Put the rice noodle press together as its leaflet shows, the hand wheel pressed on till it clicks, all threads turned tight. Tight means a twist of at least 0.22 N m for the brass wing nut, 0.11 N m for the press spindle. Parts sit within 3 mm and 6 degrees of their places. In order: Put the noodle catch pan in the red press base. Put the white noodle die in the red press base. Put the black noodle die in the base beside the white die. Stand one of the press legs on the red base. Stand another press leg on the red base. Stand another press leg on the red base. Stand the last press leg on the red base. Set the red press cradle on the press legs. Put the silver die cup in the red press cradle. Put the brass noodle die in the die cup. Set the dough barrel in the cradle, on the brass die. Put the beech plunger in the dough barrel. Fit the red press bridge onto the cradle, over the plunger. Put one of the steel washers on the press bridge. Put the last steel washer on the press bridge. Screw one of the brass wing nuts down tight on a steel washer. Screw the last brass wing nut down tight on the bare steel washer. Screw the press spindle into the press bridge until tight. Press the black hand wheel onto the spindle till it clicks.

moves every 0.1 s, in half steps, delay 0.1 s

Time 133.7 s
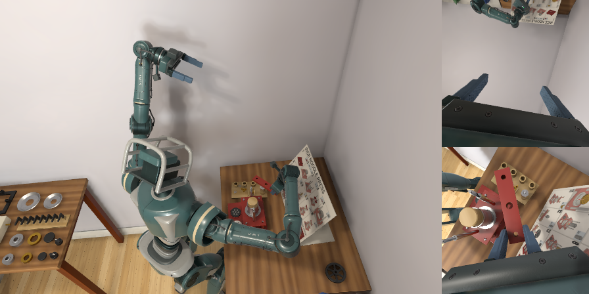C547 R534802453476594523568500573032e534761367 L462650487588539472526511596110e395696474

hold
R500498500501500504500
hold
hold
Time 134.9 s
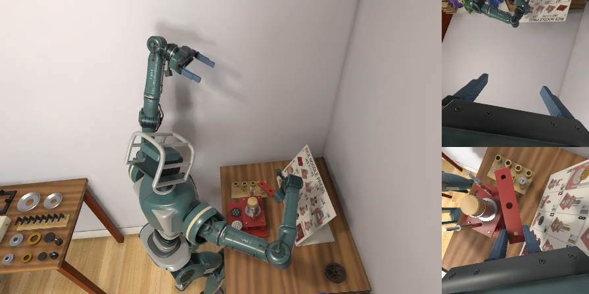C547 R537803441479594527579500561032e525761357 L472650486582539458541511590110e403696483

hold
hold
hold
hold
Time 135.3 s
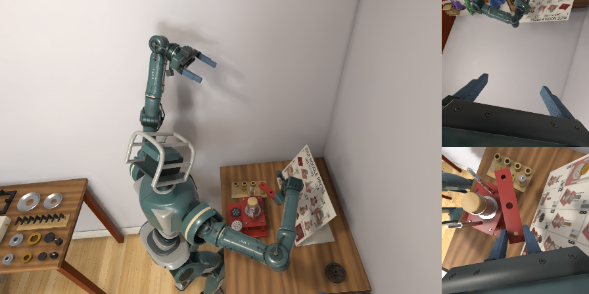C547 R537803440479594527580500561032e523761355 L472650485581539457543511590110e405696485

hold
hold
R500496500 L498498501
R500486500e500488500 L500488500e500490500
R500470500e500472500 L500474500e501472497
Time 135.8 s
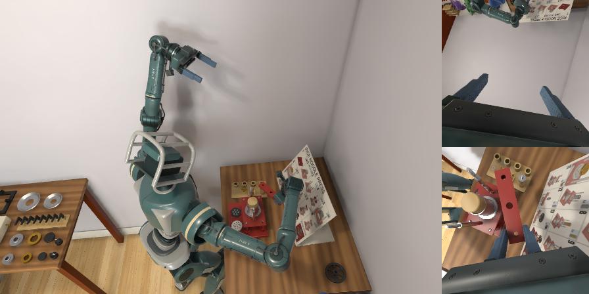C547 R537803440479594527580500560032e523761355 L472650485581539457543511590110e404696485

R500454500e500460500 L498456501e498462511
R499444498e500456500 L498446501e493462550
R498446501e500454500 L499448503e494462551
R498452501e500456500 L499454503e498460522
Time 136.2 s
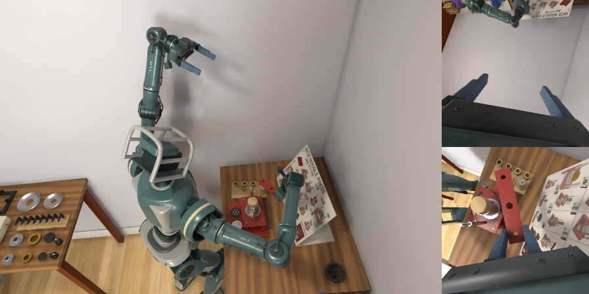C547 R537793440479594527580500561032e523753355 L472641485581539457542511590110e404689490

R500454500e500456500 L499456498e500458500
R499460498e500458500 L500462496e506452459
R500476500e499470498 L499478498e508460437
L499492498e504482460
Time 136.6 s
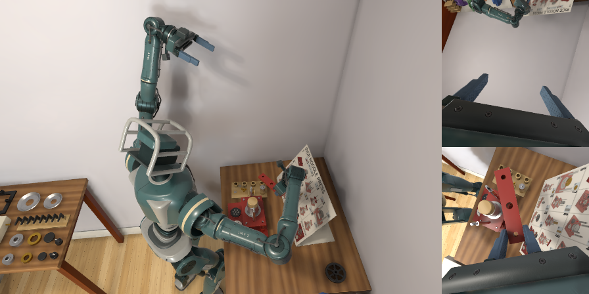C547 R537785440479594527580500561032e523744355 L472633486581539457543511590110e404680490

hold
hold
hold
R498496501503498501500
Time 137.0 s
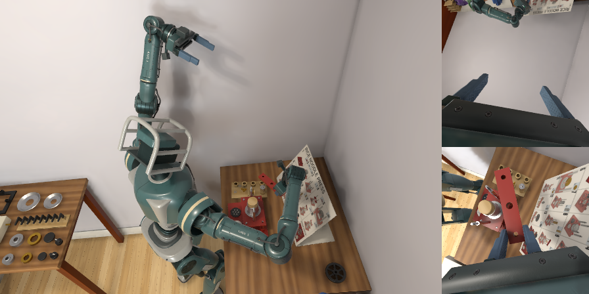C547 R537785440479594527580500560032e523743355 L473632486581539457543511590110e405677484

R493496503503488501500
R485498506501476502500
R481498507500468500500
R481500507502464499500
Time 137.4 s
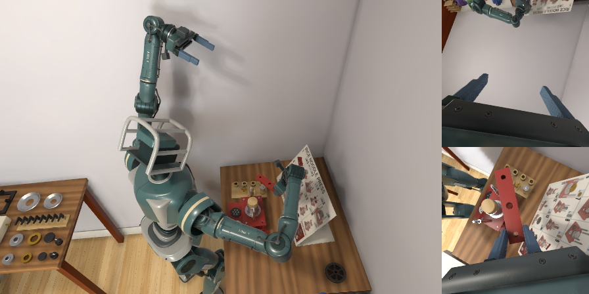C547 R535785441476594524572500570032e524742356 L473632485581539457542511590110e405677485

R480500510503462501500
R480500510501460502500
R480498510501460502500
R479498508501462502500
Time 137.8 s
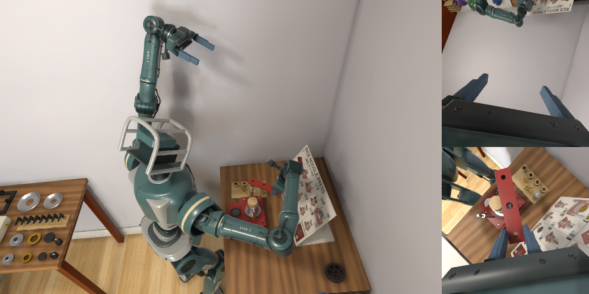C547 R532785442471594518552500585032e526742361 L473632485581539457542511590110e405677485

R479498508501462502500
R479500508501462502500
R480500510501462502500
R481500507501462502500e507492525
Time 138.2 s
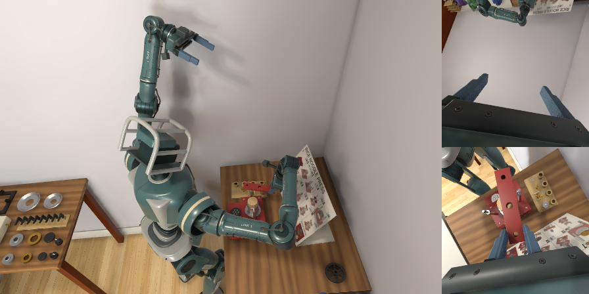C547 R527786444467594508522500597032e528741366 L473632485581539457542511590110e405677485

R481498507501462502500e507486530
R481498507500462500500e507490530
R482500509500462500500
R482500509501462502500
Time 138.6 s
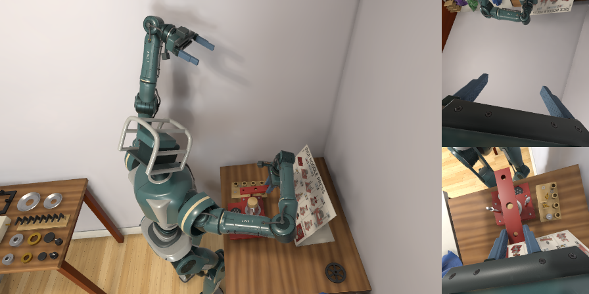C547 R523786446466594498494500600032e530739372 L472632485581539457543511590110e405678485

R481500507501462502500
R481500507499462503500
R482500509499462503500
R484498508499462503500
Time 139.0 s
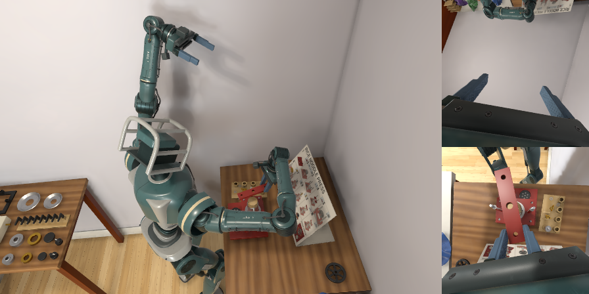C547 R519787448468594489466500594032e531739378 L472632485581539457543511590110e404678485

R484500508501462502500
R484500508498462501500
R482500509498462501500e502490533
R482498509498462501500
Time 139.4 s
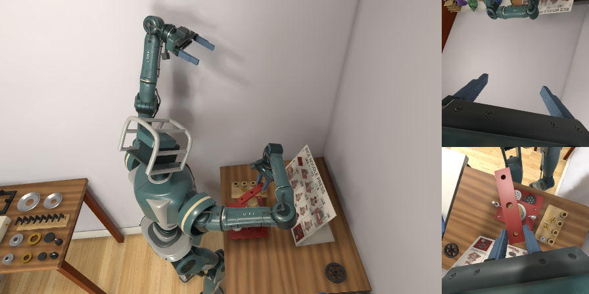C547 R516787450473594480441500580032e532739385 L473632485581539457542511590110e405678485

R484498508499462503500
R484500508499462503500
R485500510498462501500
R485500510498462501500
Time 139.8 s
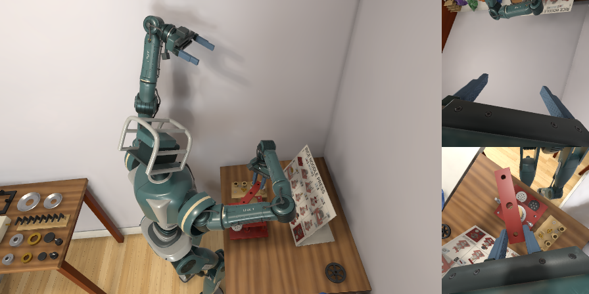C547 R513788451478594474422500563032e532738391 L473632485581539457542511590110e405677485

R485500510498462501500
R484500508498462501500e496484525
R484498508498462501500e493470526
R485498510498462501500e494476524
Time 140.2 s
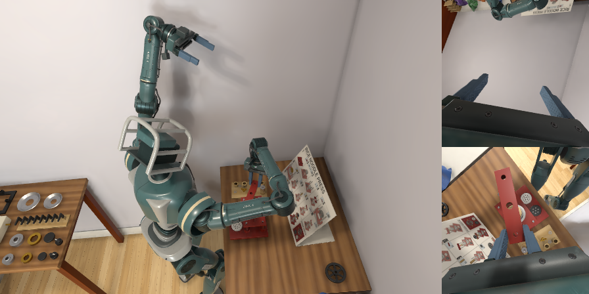C547 R510788453487594469408500538032e532737397 L473632485581539457542511590110e405677485

R485500510498462501500e495490527
R486502509498462501500e496498525
R488504509498464501500e498500522
R490506508498468501500
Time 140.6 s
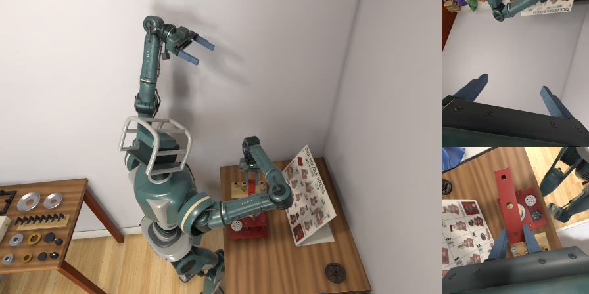C547 R507789455496594466401500511032e531734402 L473632485581539457543511590110e405678485

R493512505498482501500
R495518504
R496512501
R498502501497500499500
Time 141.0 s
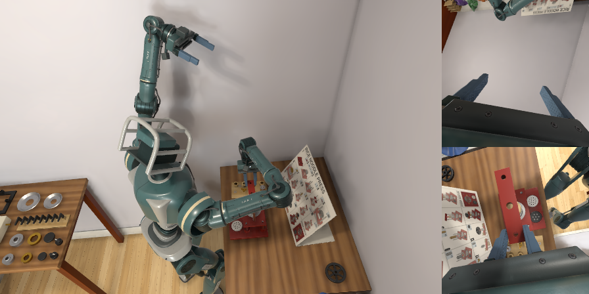C547 R505792457501594466400499496032e531735405 L473632485581539457542511590110e405677484

hold
hold
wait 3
R499496498
hold
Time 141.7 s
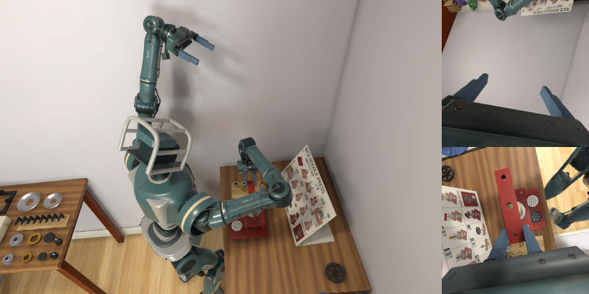C547 R505793457501594466400500496032e531736405 L472632485581539457542511590110e405677484

hold
hold
R501504497496500500500
R503512497494500500500
R501516497
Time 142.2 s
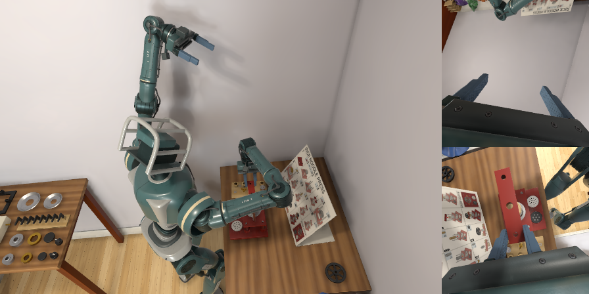C547 R505793456501594465400500496032e531736405 L472632485581539457542511590110e405677484

R500516500
R500514500
R500510500
hold
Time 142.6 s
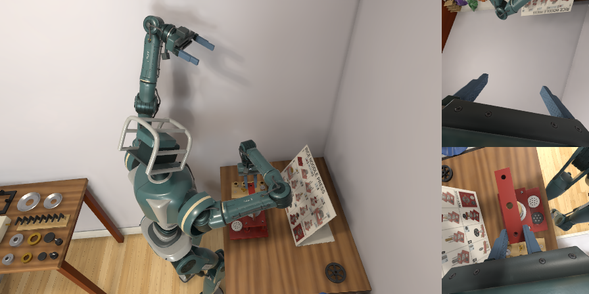C547 R505797456501593464400500496032e531738406 L472632485581539457542511590110e405677484

hold
hold
R499506498
R500514500
R500520500
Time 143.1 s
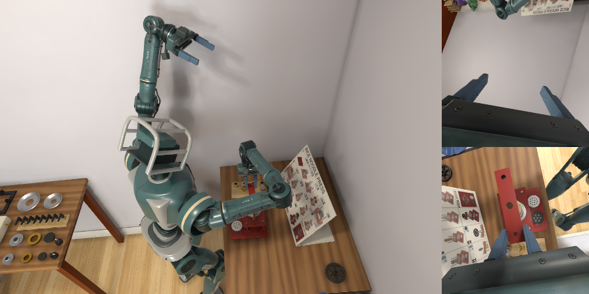C547 R505798456501593464400500496032e531738406 L472632485581539457542511590110e405677484

R500520500
R497518499
R500514500
R500508500
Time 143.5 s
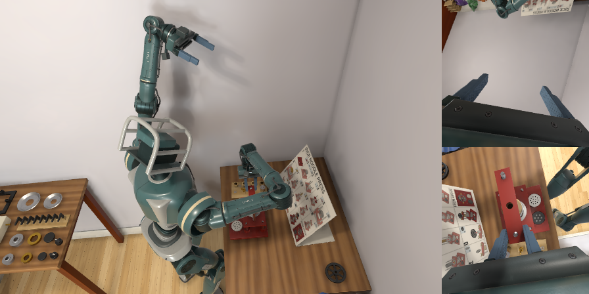C547 R505803456501593464400500496032e531741406 L473632485581539457542511590110e405677484

hold
hold
R500502500500500500510
R500502500500500500508
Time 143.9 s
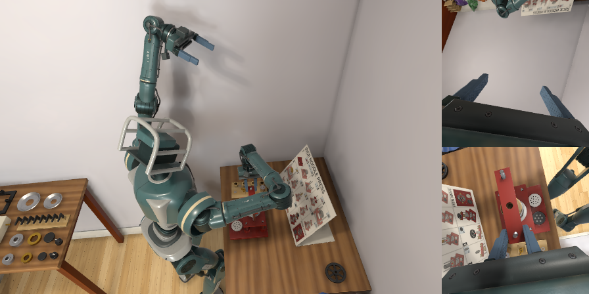C547 R505804456501593464400500496032e531741407 L472632485581539457543511590110e405677484

hold
hold
R500492500
R500476500
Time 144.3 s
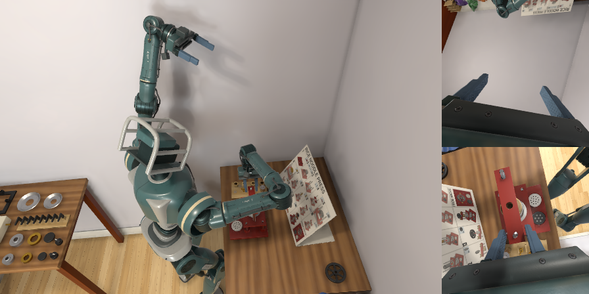C547 R505804456501593463400500496040e531742407 L472632485581539457543511590110e405677484

R500464513503500501500e495474504
R500464534504502500500e492476520
R502478561508504499500
R502502587513506500500
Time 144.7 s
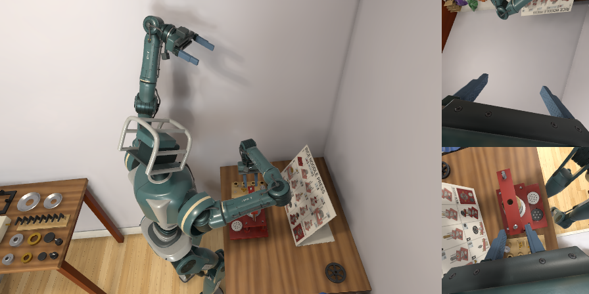C547 R505797461501594466400500497040e531738408 L472632485581539457543511590110e405677485

R491522589515506501490
R465530573517506500500
R442536545519506499500
R425546517519506499500
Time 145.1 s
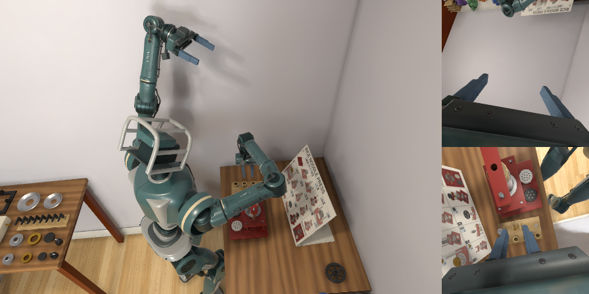C547 R501802477500597476400500501030e528740419 L473632486581539457542511590110e405677484

R430560507519506499500
R447578513517506500500e497532514
R465590526517506500500
R475594531517506500500
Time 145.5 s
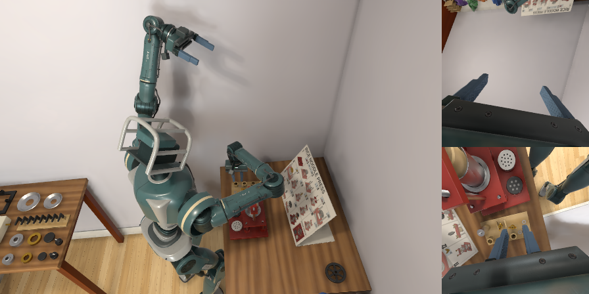C547 R488816480500599489400500506030e527746423 L472632485581539457543511590110e405677484

R481590529515506499500
R484582525513504500500
R488566519511502500500
R495544508506502500500
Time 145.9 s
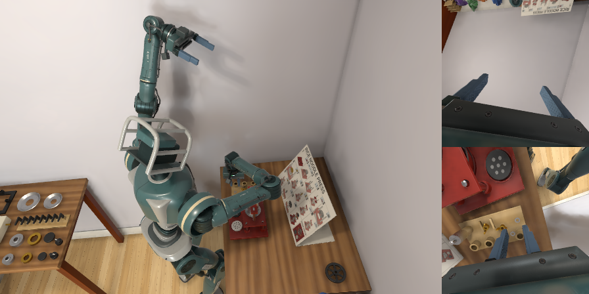C547 R484834486500600498400500509030e525756427 L472632485581539457542511590110e405677484

R499524503
hold
hold
hold
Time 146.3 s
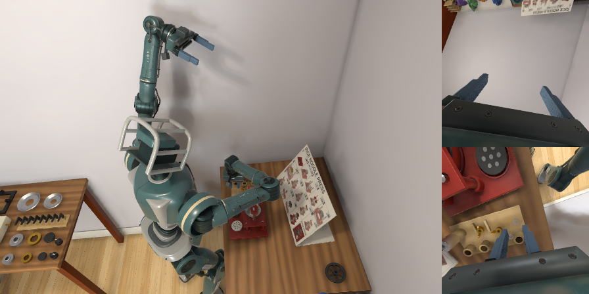C547 R484839487500600500401500510030e524760428 L472632485581539457542511590110e405677484

R499512498500500500493
R499528496
R497542497
R497546499
R499540498
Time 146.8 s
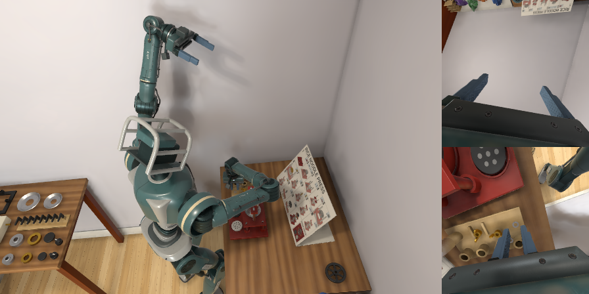C547 R483842486500600500401500510023e524763428 L472632485581539457542511590110e405677484

R502526499
R500514500
R500508500
R500504500
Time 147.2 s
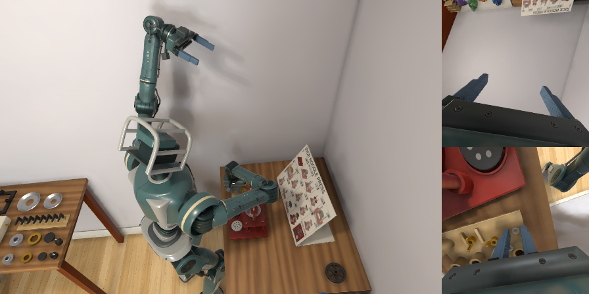C547 R483850486500600500401500510023e523766429 L472632485581539457542511590110e405677484

hold
R500500500500500500477
hold
hold
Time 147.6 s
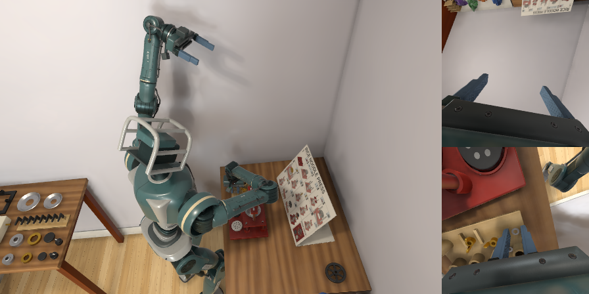C547 R483850486500600500401500510019e522767429 L472632485581539457543511590110e405677484

hold
R500496500
R500480500
R501458497
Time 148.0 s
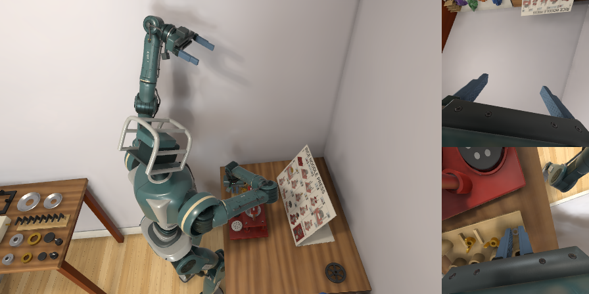C547 R483850486500600500401500510014e523766429 L472632485581539457543511590110e405677484

R505432485500504500500
R511410472500510500500
R514400463500512500500
R516400458500514500500
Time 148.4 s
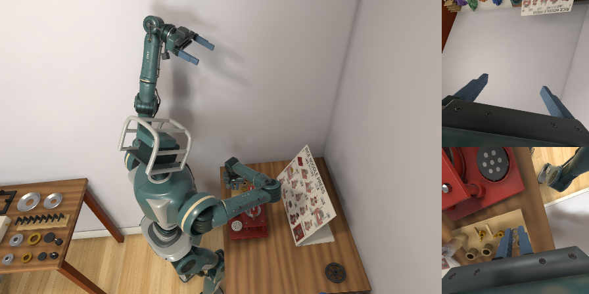C547 R484840484500600501401500512014e526759425 L472632486581539457543511590110e405677484

R517402455498514501500
R517402455498514501500e518442444
R520406450498514501500e514444439
R523412440498514501500e510450430
